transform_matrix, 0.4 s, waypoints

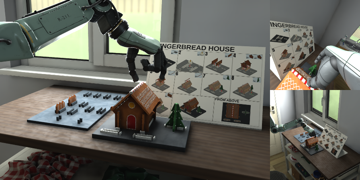R 587 -318 182, 25 -7 -97, 21 -97 12, 41, tips 19 15 149, 20 97 150, 8 52 89, -13 48 80. Base. Camera -195 -501 351, 93 27 -26, 28 -96 2
matrix: 0.945 0.209 0.251 0.587 0.232 -0.970 -0.069 -0.318 0.229 0.123 -0.966 0.182; gripper: 0.041; thumb: 0.019 0.015 0.149; index: 0.020 0.097 0.150; middle: 0.008 0.052 0.089; ring: -0.013 0.048 0.080
base: 0.000 0.000 0.000

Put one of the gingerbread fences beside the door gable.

matrix: 0.801 0.585 0.123 0.626 0.598 -0.787 -0.152 -0.211 0.008 0.196 -0.981 0.194; thumb: 0.020 0.015 0.149; index: 0.020 0.098 0.150; ring: -0.013 0.048 0.079
